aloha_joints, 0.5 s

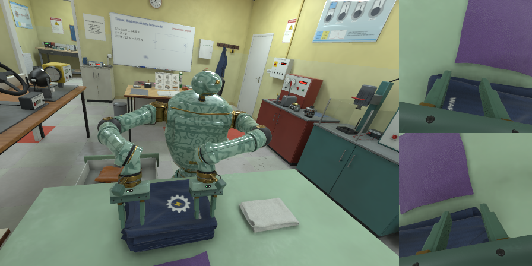R joints 101 36 -82 74 -126 88 3, 686 -217 954, 37 14 -92, 19 -98 -7, 46. L joints 111 6 -100 70 -128 94 50, 639 14 949, 37 5 -93, 20 -98 2, 46. Torso joints 240. Base. Camera 1082 -90 1459, -91 10 -41, 5 99 13
[1.942, 0.105, -1.741, 1.227, -2.229, 1.635, 0.872, 0.42, 1.760, 0.624, -1.437, 1.299, -2.206, 1.538, 0.051, 0.42, 0.240, 0.000, 0.000, 0.000]

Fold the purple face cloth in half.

[1.916, 0.089, -1.737, 1.129, -2.210, 1.605, 0.807, 0.42, 1.747, 0.554, -1.433, 1.173, -2.197, 1.504, 0.007, 0.42, 0.240, 0.000, 0.000, 0.000]
